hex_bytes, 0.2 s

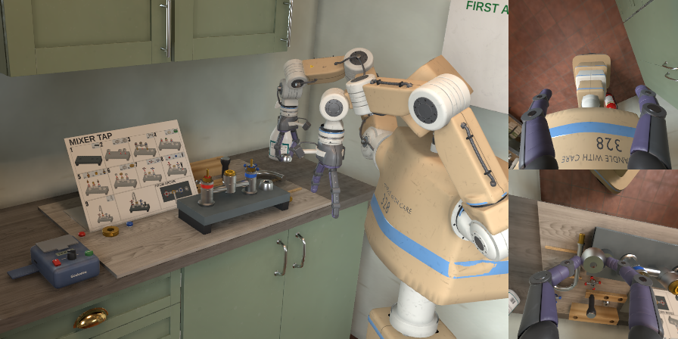R 145 662 1893, 1 100 0, -66 1 -75, 35, tips 0 -26 146, 0 26 146. L 201 558 1291, 0 100 0, -23 0 97, 126, tips 0 75 146, 0 -74 147. Base. Camera 864, 2 35 93, 100 -6 0

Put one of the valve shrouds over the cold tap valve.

7119946BD8037F07A6D61800800800800800800800800800800800800000800800800800800800800800800
